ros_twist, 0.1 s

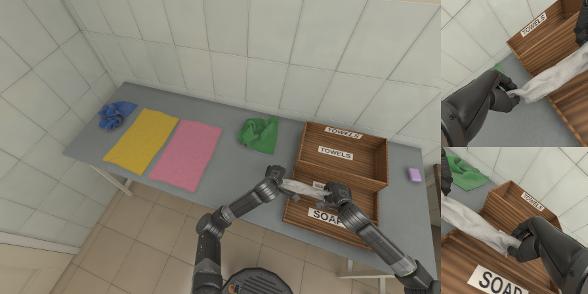R 572 -95 97, 18 11 -98, 98 6 19, 15, tips 15 33 124, 21 64 126, 4 62 125, -12 57 122, -28 59 109. L 573 112 96, 18 -10 -98, -98 7 -19, 1, tips 16 -43 123, 21 -58 125, 4 -60 125, -13 -55 121, -27 -57 109. Base. Camera 137 161 1010, 48 25 -84, 35 -93 -7

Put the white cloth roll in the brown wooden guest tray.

right_twist: {linear: {x: 0.000, y: 0.000, z: 0.000}, angular: {x: 0.00, y: 0.00, z: 0.00}}
right_gripper: {position: 0.000}
right_thumb: {thumb_x: 0.000, thumb_y: 0.000, thumb_z: 0.000}
right_index: {index_x: 0.000, index_y: 0.000, index_z: 0.000}
right_middle: {middle_x: 0.000, middle_y: 0.000, middle_z: 0.000}
right_ring: {ring_x: 0.000, ring_y: 0.000, ring_z: 0.000}
right_little: {little_x: 0.000, little_y: 0.000, little_z: 0.000}
left_twist: {linear: {x: 0.000, y: 0.000, z: 0.000}, angular: {x: 0.00, y: 0.00, z: 0.00}}
left_gripper: {position: 0.000}
left_thumb: {thumb_x: 0.000, thumb_y: 0.000, thumb_z: 0.000}
left_index: {index_x: 0.000, index_y: 0.000, index_z: 0.000}
left_middle: {middle_x: 0.000, middle_y: 0.000, middle_z: 0.000}
left_ring: {ring_x: 0.000, ring_y: 0.000, ring_z: 0.000}
left_little: {little_x: 0.000, little_y: 0.000, little_z: 0.000}
cmd_vel: {linear: {x: 0.000, y: -0.052}, angular: {z: 0.00}}
